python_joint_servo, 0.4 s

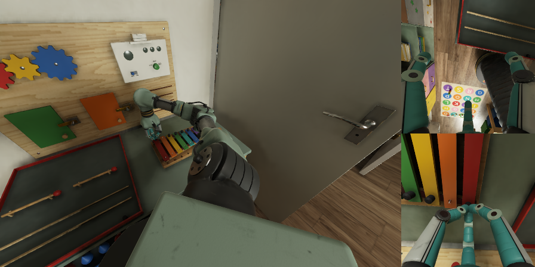R joints 40 66 -27 84 115 -127 27, 443 -548 76, 1 0 -100, 92 39 0, 0, tips 0 -5 147, 7 5 147, -7 5 148. L joints 113 19 -104 69 -105 113 -79, 577 119 291, 0 0 -100, 0 -100 0, 142, tips 0 82 147, 71 -41 147, -71 -41 147. Torso joints 247. Base. Head -75 41. Camera 44 -80 591, 20 -72 -66, -96 -27 0
right.servo_j([0.694, 1.147, -0.477, 1.459, 1.999, -2.219, 0.475])
right.gripper.move(0.000)
right.move_thumb(0.000, -0.005, 0.147)
right.move_index(0.007, 0.005, 0.147)
right.move_middle(-0.007, 0.005, 0.148)
left.servo_j([1.974, 0.326, -1.813, 1.205, -1.824, 1.969, -1.375])
left.gripper.move(0.142)
left.move_thumb(0.000, 0.082, 0.147)
left.move_index(0.071, -0.041, 0.147)
left.move_middle(-0.071, -0.041, 0.147)
torso.move(0.247)
base.move(0.000, 0.000, 0.000)
head.move(-1.301, 0.723)

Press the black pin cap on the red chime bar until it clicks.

right.servo_j([0.726, 1.167, -0.502, 1.480, 2.046, -2.244, 0.509])
right.move_thumb(0.000, 0.002, 0.143)
right.move_index(-0.001, -0.001, 0.142)
right.move_middle(0.002, -0.002, 0.142)
left.servo_j([1.979, 0.332, -1.811, 1.219, -1.824, 1.969, -1.367])
head.move(-1.299, 0.724)
